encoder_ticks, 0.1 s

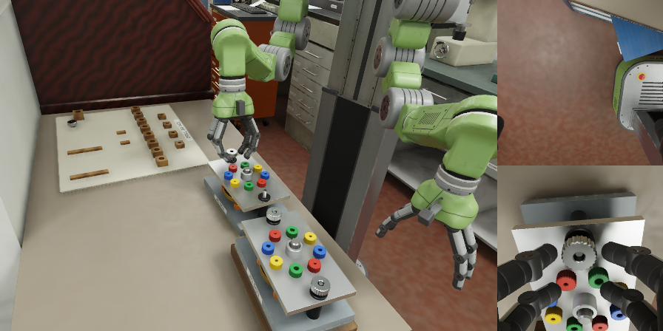R joints -27 -13 70 60 133 142 -11, 462 33 101, 5 18 -98, -97 25 0, 34, tips 18 -25 147, 18 25 147, -18 25 147, -18 -25 147. L joints 44 -21 72 63 116 153 162, 358 467 72, 0 0 -100, 0 -100 0, 126, tips 18 74 147, 18 -74 147, -18 -74 147, -18 74 147. Torso joints 759. Base. Camera 914 590 520, -57 -63 -53, -77 64 7
1746,1906,2839,2736,3562,3667,1921,34,18,-25,147,18,25,147,-18,25,147,-18,-25,147,2551,1809,2869,2769,3366,3787,3886,126,18,74,147,18,-74,147,-18,-74,147,-18,74,147,759,0,0,2048

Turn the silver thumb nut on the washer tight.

1757,1909,2922,2603,3571,3696,1546,34,18,-25,147,18,25,147,-18,24,146,-18,-25,147,2551,1809,2869,2769,3365,3787,3886,126,18,74,147,18,-74,147,-18,-74,147,-18,74,147,759,0,0,2048
